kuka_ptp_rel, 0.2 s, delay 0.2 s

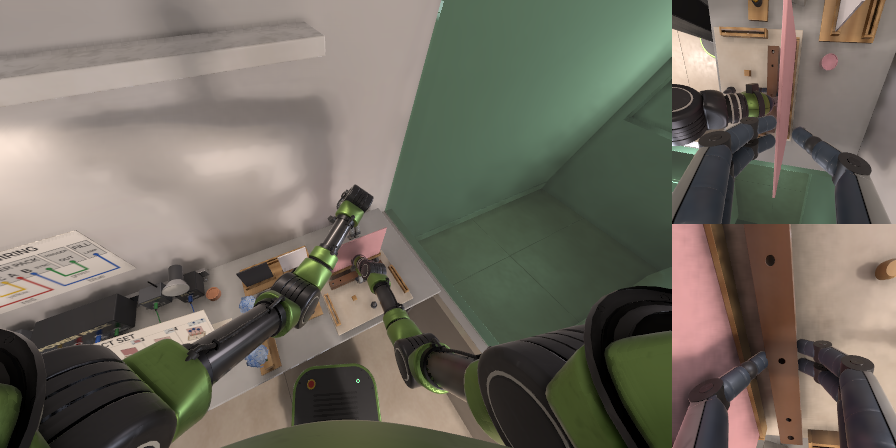R joints -8 6 63 23 -25 150, 551 -133 835, 11 5 -99, -93 -35 -12, 27, tips 0 -24 145, 12 21 146, -12 21 146. L joints -33 35 66 -25 -80 -127, 618 -93 1089, -12 -6 -99, 93 33 -14, 17, tips 0 18 145, 12 -17 146, -12 -16 146. Torso joints 834. Base. Camera 109 -6 1831, 60 -4 -80, -6 -100 0

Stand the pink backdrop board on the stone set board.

R: PTP_REL {A1 -0.03, A2 0.16, A3 -0.30, A4 0.06, A5 0.10, A6 -0.05}
R: GRIP(12.0)
L: PTP_REL {A1 0.04, A2 0.12, A3 -0.25, A4 0.02, A5 0.11, A6 0.01}
